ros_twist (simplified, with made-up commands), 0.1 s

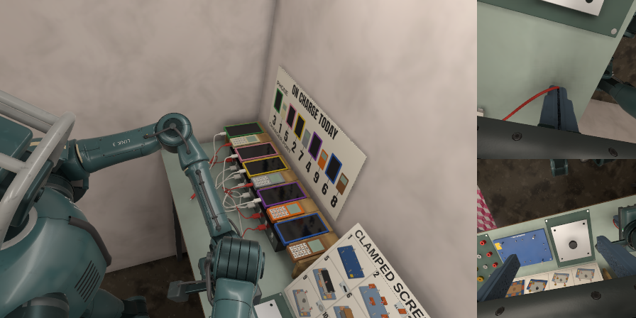R 362 -207 268, 0 0 -100, 0 100 0, 110. L 413 -9 28, -1 14 -99, -100 -1 0, 1. Base. Camera 257 -405 866, 30 68 -67, 94 -33 9

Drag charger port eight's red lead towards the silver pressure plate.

right_twist: {linear: {x: 0.000, y: 0.000, z: 0.000}, angular: {x: 0.00, y: 0.00, z: 0.00}}
right_gripper: {position: 0.110}
left_twist: {linear: {x: 0.000, y: -0.007, z: -0.009}, angular: {x: 0.00, y: 0.00, z: 0.00}}
left_gripper: {position: 0.000}
cmd_vel: {linear: {x: 0.000, y: 0.000}, angular: {z: 0.00}}
